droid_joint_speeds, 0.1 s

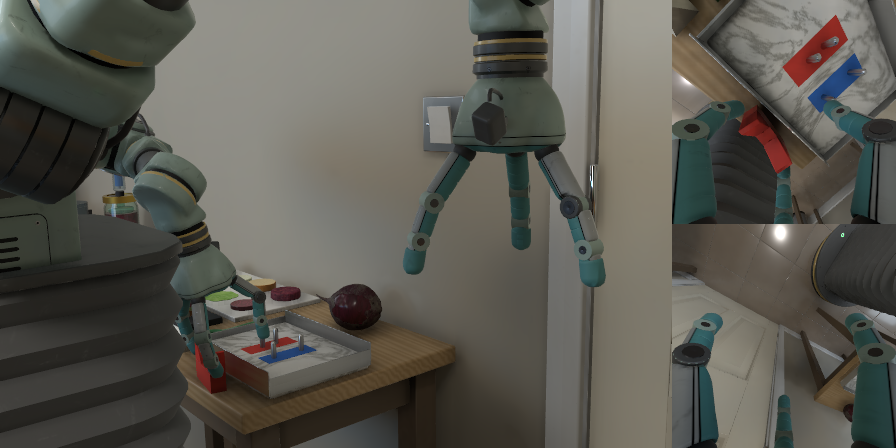R joints -26 131 20 118 -82 76 106, 397 -348 250, 0 0 -100, 0 100 0, 142, tips 0 -82 147, 71 41 147, -71 41 147. L joints 81 36 -105 139 -156 100 64, 369 123 49, 25 -5 -97, 95 -19 26, 99, tips 0 58 147, 50 -29 147, -50 -29 147. Torso joints 358. Base. Camera -84 -739 386, 60 78 -17, 79 -61 -3

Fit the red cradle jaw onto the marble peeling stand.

[0.00, 0.00, 0.00, 0.00, 0.00, 0.00, 0.00, 0.00, 0.000, 0.000, 0.000, 0.000, 0.000, 0.000, 0.000, 0.000, 0.000, 0.00, 0.00, 0.00, 0.00, 0.00, 0.00, 0.00, 0.31, 0.000, -0.028, -0.007, -0.016, 0.011, 0.000, 0.016, 0.011, 0.000, 0.000, 0.000, 0.000, 0.00]
